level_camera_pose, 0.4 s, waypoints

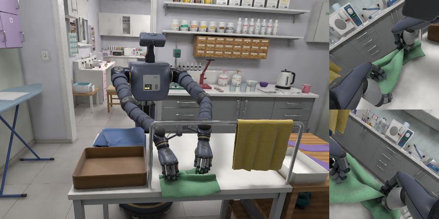R 68 575 792, 19 96 -18, 31 -23 -92, 6, tips 16 31 125, 22 52 126, 4 53 126, -13 48 123, -28 49 110. L 183 585 885, -16 99 -4, -4 3 100, 45, tips 15 -16 124, 21 -77 126, 4 -77 125, -12 -78 122, -28 -80 110. Base. Camera 614, 1 31 95, 100 -4 0
R517644448519596482531477408006t500500500i500500500m500500500r500500500l500500500 L546646471484599496496503600045t500500500i500500500m500500500r500500500l500500500 B500500500

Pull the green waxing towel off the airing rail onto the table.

R517644448519597482531477408000t501524492i498488495m500494497r500499499 L546648471484599496496503600045l501500500
